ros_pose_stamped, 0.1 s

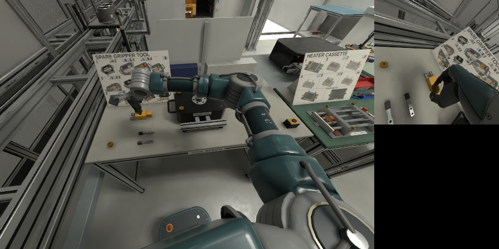R 600 83 990, 1 2 -100, 86 50 2, 11, tips 15 29 124, 15 64 125, 7 45 63, -10 42 56, -22 41 51. Base. Head -17 52. Camera 127 -24 1424, 59 -18 -79, -29 -96 0
pose: {position: {x: 0.5999, y: 0.0830, z: 0.9898}, orientation: {x: 0.498, y: 0.867, z: 0.012, w: 0.000}}
gripper: {position: 0.0110}
thumb: {thumb_x: 0.0152, thumb_y: 0.0285, thumb_z: 0.1240}
index: {index_x: 0.0151, index_y: 0.0641, index_z: 0.1252}
middle: {middle_x: 0.0066, middle_y: 0.0449, middle_z: 0.0628}
ring: {ring_x: -0.0102, ring_y: 0.0423, ring_z: 0.0564}
little: {little_x: -0.0218, little_y: 0.0413, little_z: 0.0510}
base: {forward: 0.0000, left: 0.0000, turn_left: 0.000}
head: {pan: -0.295, tilt: 0.908}

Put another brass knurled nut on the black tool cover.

pose: {position: {x: 0.5930, y: 0.0256, z: 0.9888}, orientation: {x: 0.497, y: 0.867, z: 0.009, w: -0.002}}
gripper: {position: 0.0000}
thumb: {thumb_x: 0.0158, thumb_y: 0.0402, thumb_z: 0.1210}
index: {index_x: 0.0165, index_y: 0.0531, index_z: 0.1222}
middle: {middle_x: 0.0066, middle_y: 0.0449, middle_z: 0.0627}
ring: {ring_x: -0.0103, ring_y: 0.0424, ring_z: 0.0563}
little: {little_x: -0.0211, little_y: 0.0405, little_z: 0.0516}
base: {forward: 0.0002, left: 0.0000, turn_left: 0.000}
